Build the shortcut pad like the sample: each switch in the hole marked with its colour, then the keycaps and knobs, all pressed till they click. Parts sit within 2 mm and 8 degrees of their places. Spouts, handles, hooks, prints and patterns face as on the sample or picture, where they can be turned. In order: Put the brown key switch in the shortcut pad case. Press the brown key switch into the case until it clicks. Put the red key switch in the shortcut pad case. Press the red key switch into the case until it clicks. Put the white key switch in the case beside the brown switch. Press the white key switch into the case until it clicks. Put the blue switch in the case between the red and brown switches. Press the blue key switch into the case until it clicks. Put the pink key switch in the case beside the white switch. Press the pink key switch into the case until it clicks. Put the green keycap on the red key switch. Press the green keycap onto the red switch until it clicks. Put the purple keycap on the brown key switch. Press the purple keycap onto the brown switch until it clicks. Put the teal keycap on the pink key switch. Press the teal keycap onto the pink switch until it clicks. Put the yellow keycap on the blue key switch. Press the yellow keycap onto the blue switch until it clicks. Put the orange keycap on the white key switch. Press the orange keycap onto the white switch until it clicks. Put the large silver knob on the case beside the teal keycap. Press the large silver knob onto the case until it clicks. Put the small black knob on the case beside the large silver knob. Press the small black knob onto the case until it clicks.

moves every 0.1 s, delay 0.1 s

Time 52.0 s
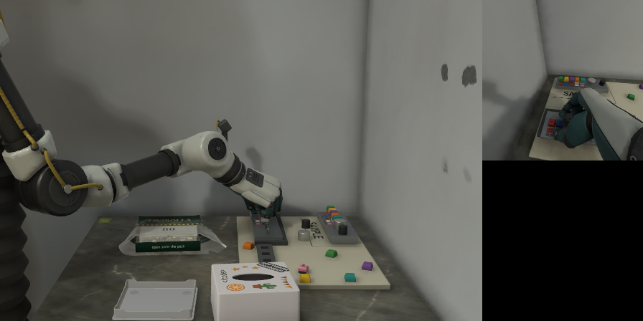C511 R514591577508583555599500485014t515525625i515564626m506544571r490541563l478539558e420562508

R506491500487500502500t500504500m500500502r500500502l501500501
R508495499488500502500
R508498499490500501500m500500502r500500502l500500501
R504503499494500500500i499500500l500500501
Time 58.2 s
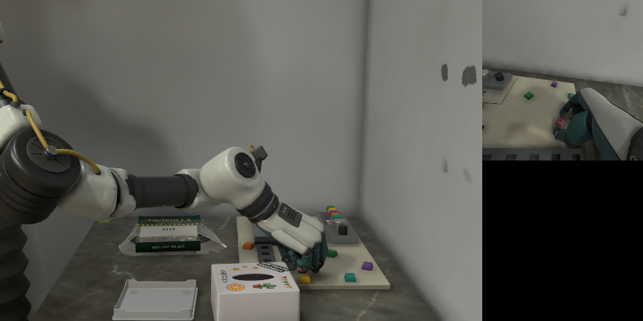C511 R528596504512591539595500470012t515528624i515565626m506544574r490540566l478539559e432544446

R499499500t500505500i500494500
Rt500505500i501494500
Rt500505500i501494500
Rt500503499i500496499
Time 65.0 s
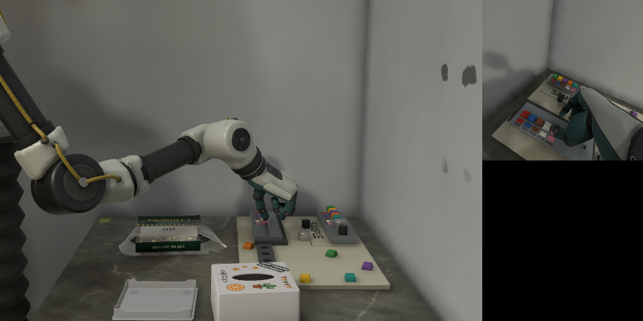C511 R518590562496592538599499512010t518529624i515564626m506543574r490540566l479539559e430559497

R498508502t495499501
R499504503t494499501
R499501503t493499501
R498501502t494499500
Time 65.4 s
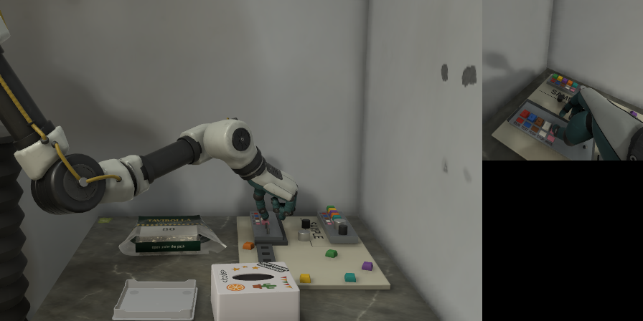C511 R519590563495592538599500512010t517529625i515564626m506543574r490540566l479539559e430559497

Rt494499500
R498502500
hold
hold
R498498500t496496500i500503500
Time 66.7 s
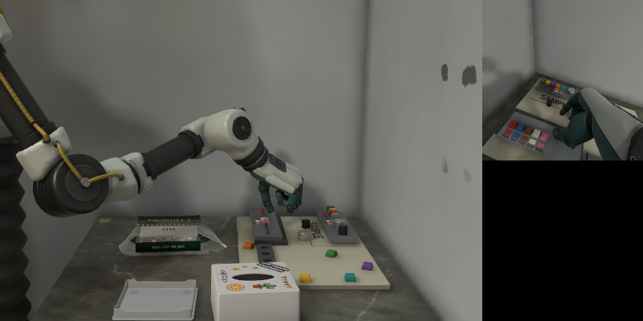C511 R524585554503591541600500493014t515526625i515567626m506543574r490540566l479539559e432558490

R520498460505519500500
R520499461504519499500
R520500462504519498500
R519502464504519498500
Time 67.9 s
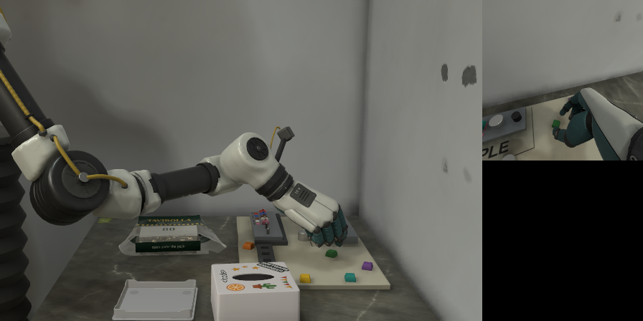C511 R541590523531585543581500442014t515526625i515567626m506543574r490540566l479539559e435556477

hold
R501502502500501500500
R503505504
R503508504
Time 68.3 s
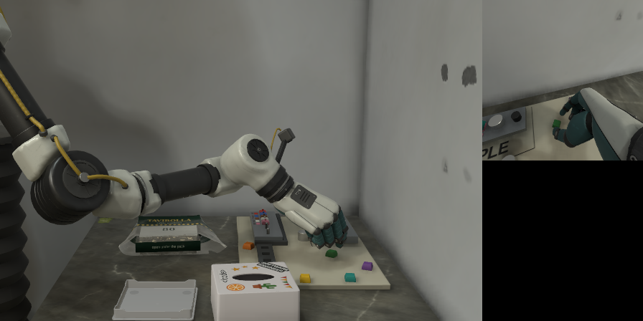C511 R542592524531585543581500441014t515526625i515567626m506543574r490540566l479539559e435556479

R503508503
R501508502
R500505501
hold
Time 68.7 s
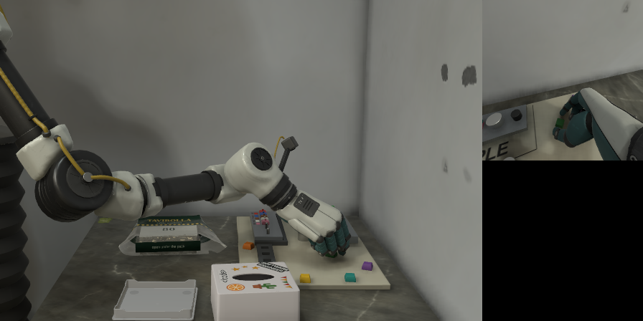C511 R543596525531585543581500441014t515526625i515567626m506543574r490540566l479539559e436556482

hold
hold
Rt500507500i500494500
R499499500
Rt500506500i501493500
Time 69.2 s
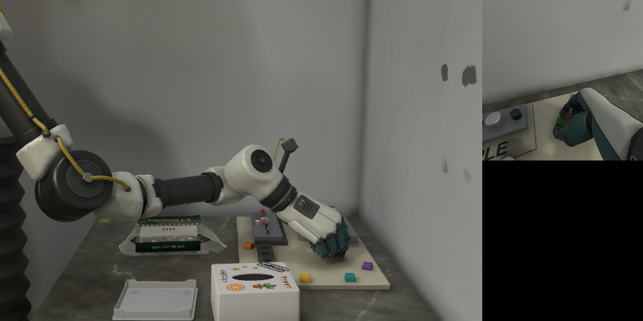C511 R543596525531585543581500441008t515530625i515563626m506543574r490540566l479539559e435556482

Rt500506500i501493500
Rt500507500i501493500
Rt500503499i500497499
Rt500505498i501496498m500500499r500500499l500500499
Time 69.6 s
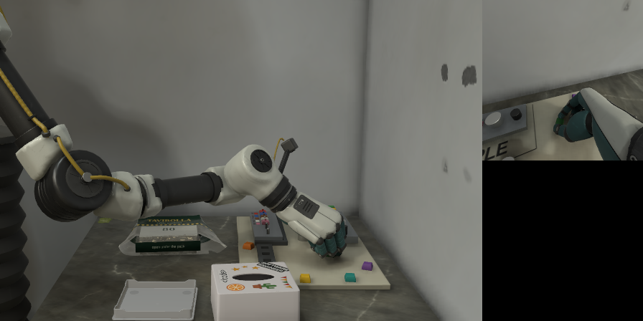C511 R543596525531585543581500441004t515532626i516559627m506543574r490540566l479539559e436556482

Rm500500498r500500498
Rm500500497r500500498l500500498
Ri500497499r500500498
hold
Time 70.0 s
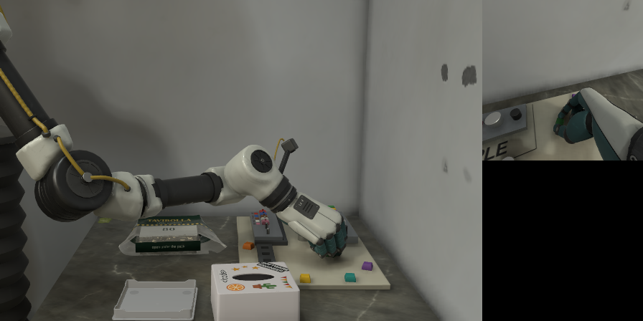C511 R543596525531585543581500441004t516532625i516559626m506543571r490540563l478539557e435556482

hold
hold
hold
R499496500
R499491501
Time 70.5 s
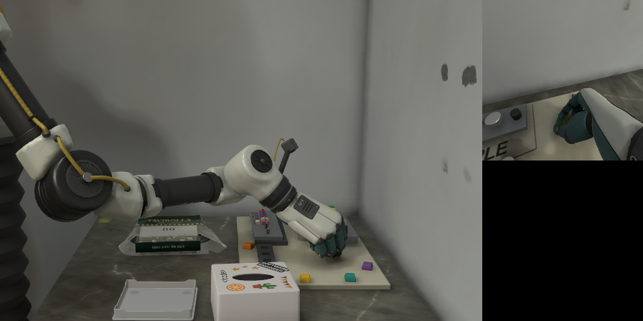C511 R543596525531585543581500441004t516532625i516559626m506543571r490540563l478539557e435556482

R498482503500498500500
R495472507500496500500
R490468517500493500500
R483471531500490500500
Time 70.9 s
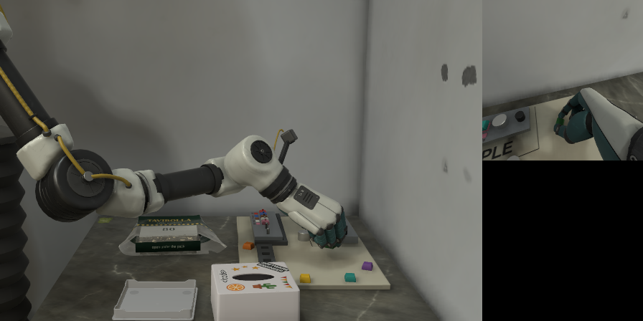C511 R542588527530585544583500444004t515532625i516559626m506543571r490540563l478539557e436555480

R478478542500487500500
R475485548500486500500
R474491549500486500500
R474495549500486500500
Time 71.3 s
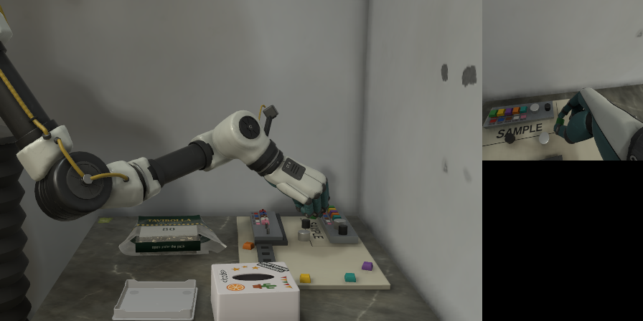C511 R533581545521585548592500460004t515532625i516559626m506543571r490540563l478539557e433558489

R474496548500486500500
R473498549500486500500
R474500547501486499500
R475503546501486500500
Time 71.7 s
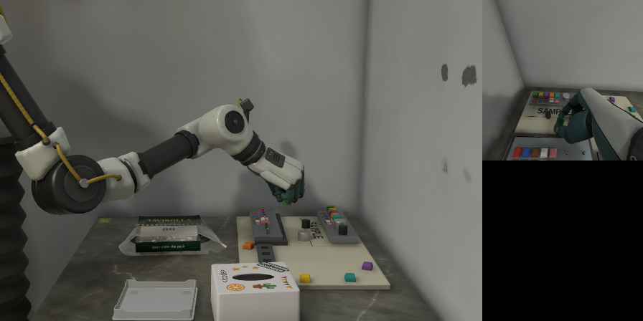C511 R522580565511585551598500479004t515532625i516559626m506543571r490540563l478539557e427560503

R479506539500487500500
R483510531500489500500
R489512519500493500500
R494511509501496500500
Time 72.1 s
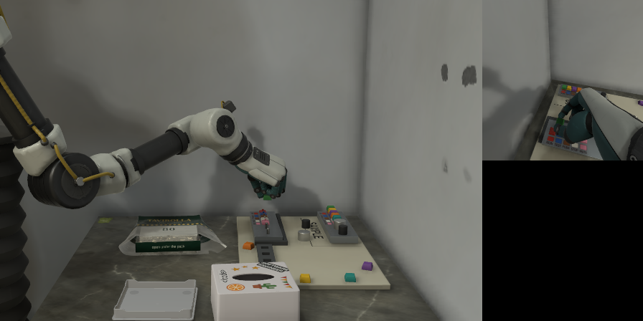C511 R514584580502585553600500496004t515532625i516559626m506543571r490540563l478539557e423560511

R497507502
hold
hold
hold
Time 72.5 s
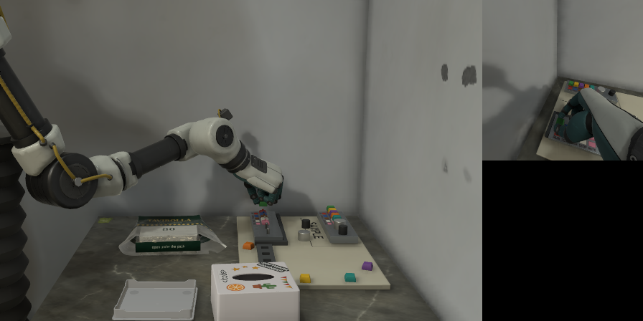C511 R514587581501585553600500498004t515532625i516559626m506543571r490540563l478539557e423560510

R499501501
R500504501
R499505501
R499504500
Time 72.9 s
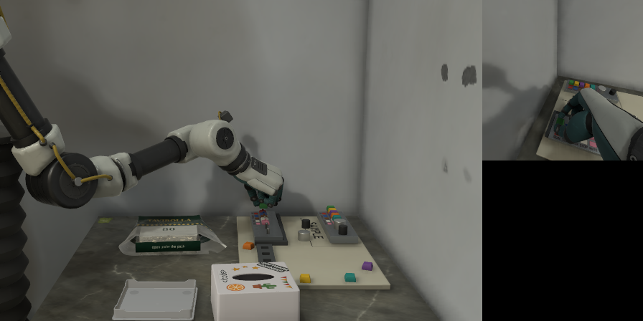C511 R514589582501585553600500498004t515532625i516559626m506543571r490540563l478539557e423560511

R498502499499499500500
R499500500t500504499
R499499500500500500500t500501500i500499500
Rt500499500i500501500
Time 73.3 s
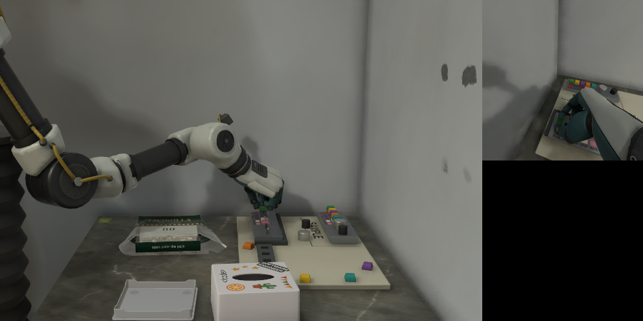C511 R514590582500585553600500499004t515532625i516559626m506543571r490540563l478539557e423560511

Rt500497500i500504500
Rt500495500i499505500
Rt500495500i499507500m500500502r500500501l500500501
Rt500498500i499504500r500500502l500500502
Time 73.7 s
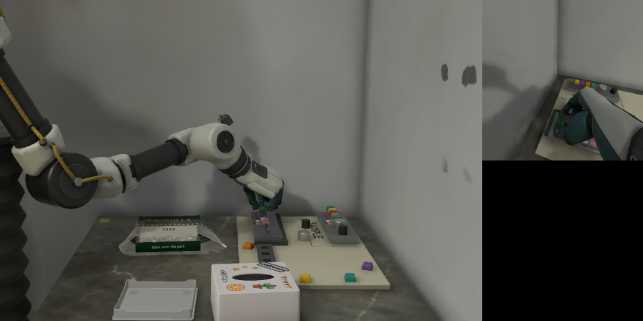C511 R514590582500585553600500498011t515527625i515564626m507543571r490540563l478539557e423560510

Rm500500502r500500502
Rr500500502
Rm500500501l501500501
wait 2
R499492501497500499500
R500487501494500500500
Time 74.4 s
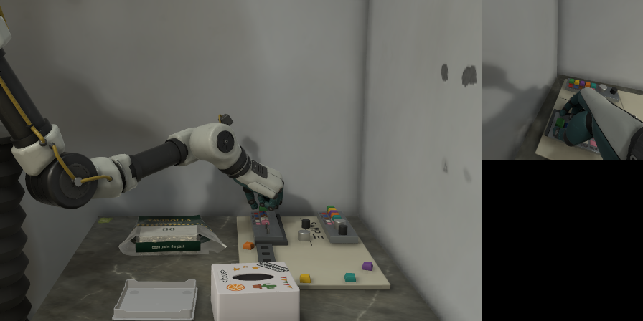C511 R514590582501585553600500498012t515527625i515566626m507543574r490540566l479539559e423560511

R504486502492500500500
R507490502491500500500
R509495502491500500500
R509499502492500500500
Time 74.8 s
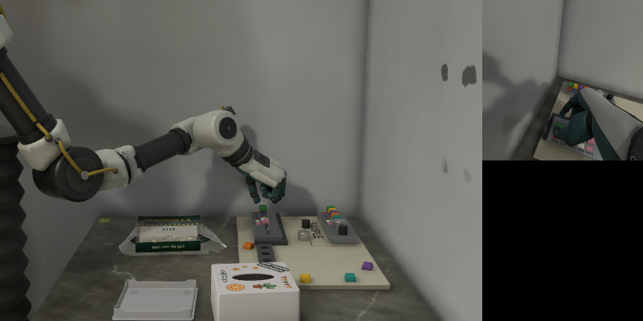C511 R516586582501590543600500498012t515527625i515566626m507543574r490540566l479539559e426556517

R506503501
R501506499
R498509498
R497513498t499501499
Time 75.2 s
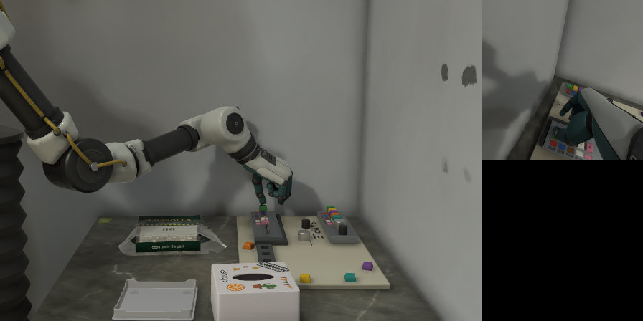C511 R518587582501592538600500498013t516527625i515566626m507543574r490540566l479539559e428555518

R497516497499500500500
R497518498t497502499
R498514499
R499509501t493501500
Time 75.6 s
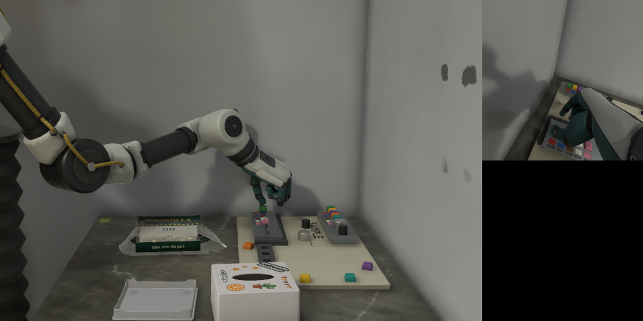C511 R518588581501592539600499499012t520528624i515566626m507543574r490540566l479539559e428555518

R500504502
R500501502t492501501
R499501501t492502500
hold
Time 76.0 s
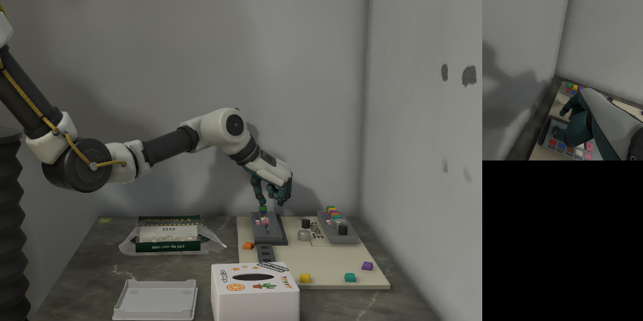C511 R519588582500593538600500499013t516526625i515566626m507543574r490540566l479539559e428555518

hold
hold
R498498498t495501500i500502500
R498493498
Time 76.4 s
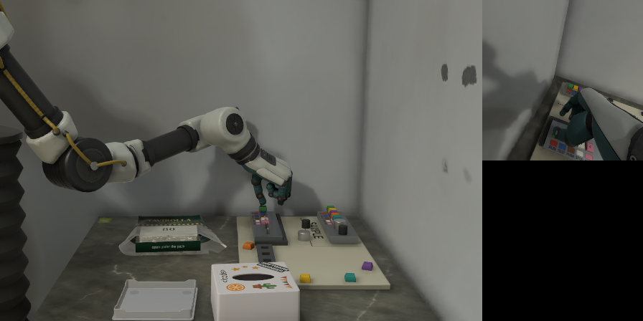C511 R518587582500593538600500498012t513528625i515566626m507543574r490540566l479539559e428555518

R500489497
R501486494501501500500t502499500
R506487484502504500500t504498500
R512488472502505500500t504498500
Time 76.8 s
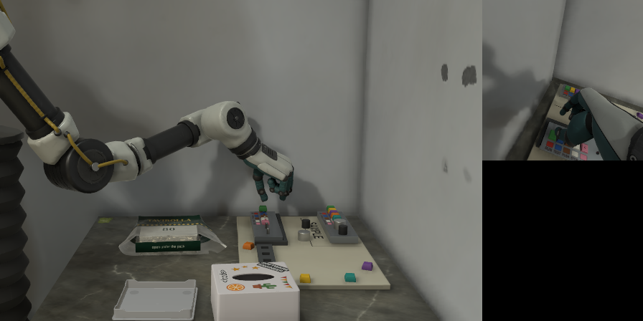C511 R520583579501592539600500496013t512527625i515568626m507543574r490540566l479539559e429555516

R519491459503506499500
R522493453503507499500
R524496449503507500500
R524496449503507500500
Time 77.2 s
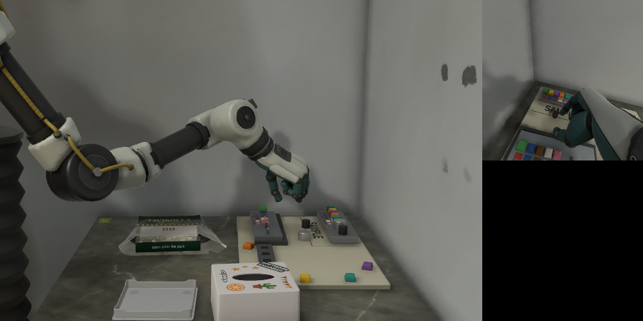C511 R529581561505591542599500487015t514526625i515568626m507543574r490540566l479539559e435556501

R524497448503507499500
R523498449503507499500
R524499449503507499500
R524500449503507499500
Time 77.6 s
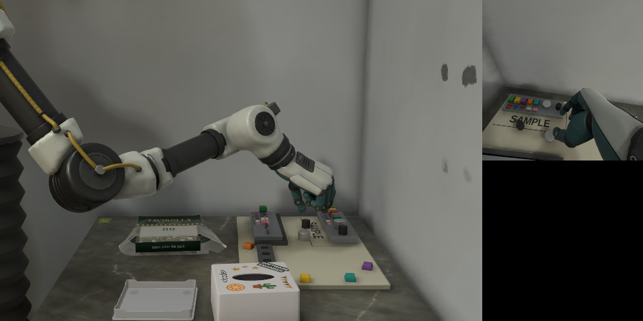C511 R539581539511589545597500477015t514526625i515568626m507543574r490540566l479539559e441553483

R523501449503507499500
R524502448503507499500
R523504451503507499500
R520507455502507499500
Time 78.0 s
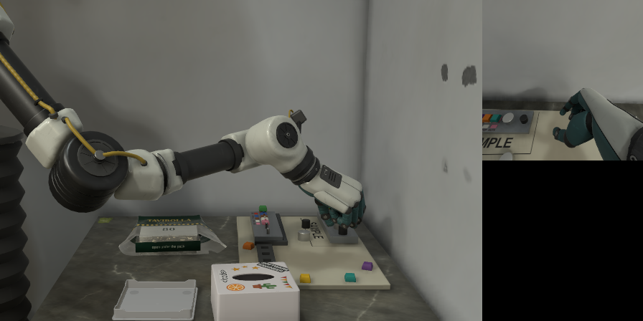C511 R550583518516586548595500468015t514526625i515568626m507543574r490540566l479539559e445546468

R515512465502506499500
R510515475502505499500
R505514487
R502510495500502499500
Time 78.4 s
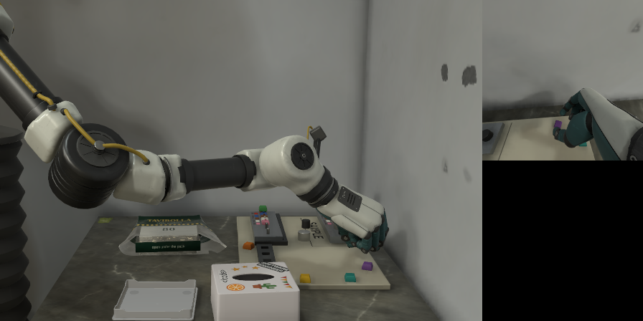C511 R555589507520585549592501461015t514526625i515568626m507543574r490540566l479539559e445544465

R499504500
hold
R498499500
hold
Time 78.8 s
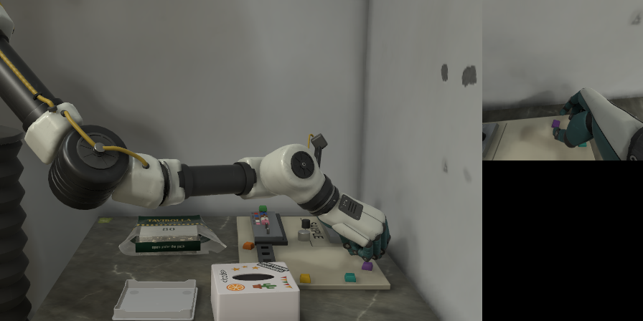C511 R555590507521585549592500460015t514526625i515568626m507543574r490540566l479539559e445545466

hold
R501501503
R503505505
R503508506
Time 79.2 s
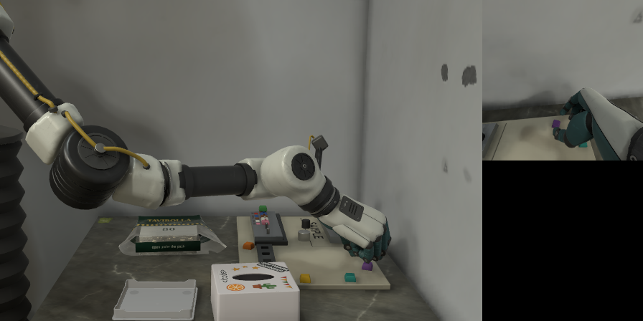C511 R556592508521585549592500460015t514526625i515568626m507543574r490540566l479539559e446546469

R502508505
R500508503
R499505501
hold
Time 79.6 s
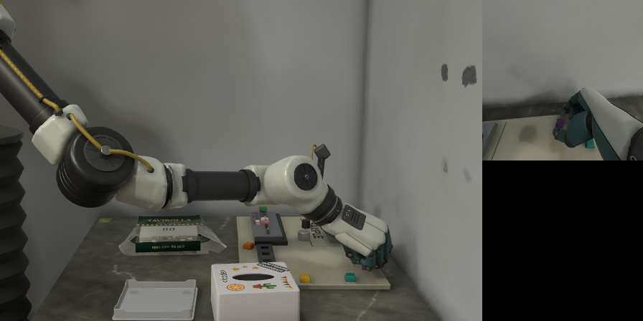C511 R557596509521585549592500460015t514526625i515568626m507543574r490540566l479539559e446546473

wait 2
R498499500t500506500i500494500
hold
Rt500506500i500493500
Rt500507500i501493500
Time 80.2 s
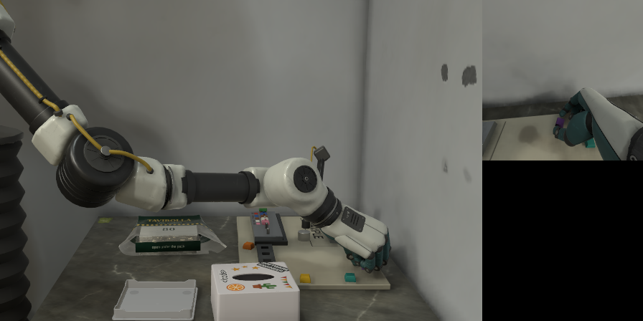C511 R557596509521585549592500460008t515530625i515563626m507543574r490540566l479539559e446547473

Rt500507500i501493500
Rt500505499
Rt500505498i501496498m500500499r500500499l500500499
Rm500500498r500500498l500500498
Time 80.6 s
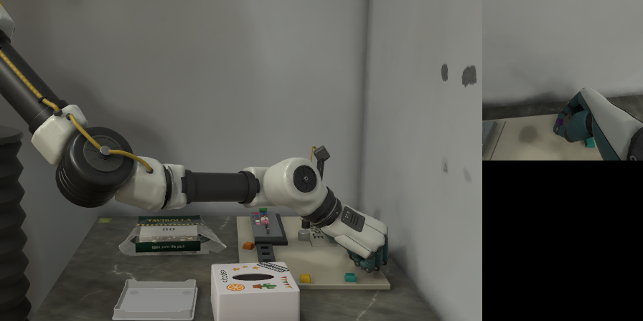C511 R557596509521585549592500460004t515532626i516558627m507543574r490540566l479539559e446546473

Rm500500497r500500497
R499499500
hold
hold
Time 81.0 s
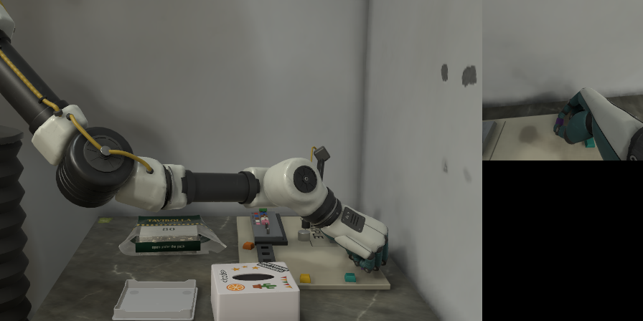C511 R557596509521585549592500460004t516532625i516558625m507544571r490540563l479539557e446546473

hold
hold
R499496500
R499491501
R497481503500499500500
